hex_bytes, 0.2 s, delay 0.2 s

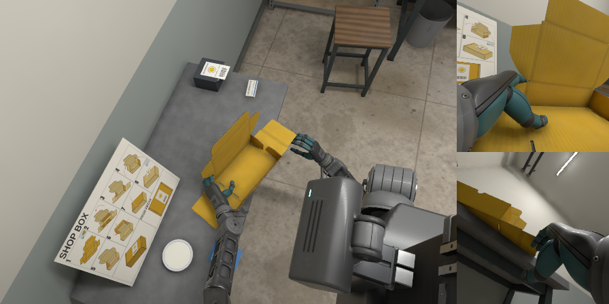R 183 1233 635, -90 7 43, -6 -100 3, 56, tips 15 11 124, 21 83 125, 4 82 125, -12 83 122. L -111 1151 456, 22 57 79, 78 38 -49, 66, tips 24 -12 124, 21 -97 124, 4 -90 125, -13 -90 122. Base. Camera 1973, -7 89 45, 100 8 0

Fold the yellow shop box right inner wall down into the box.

86997A8197678F48D968E8008008008008008008008008008008008008008008008008008002BC7D28357F080680D801800800800800800800800800800
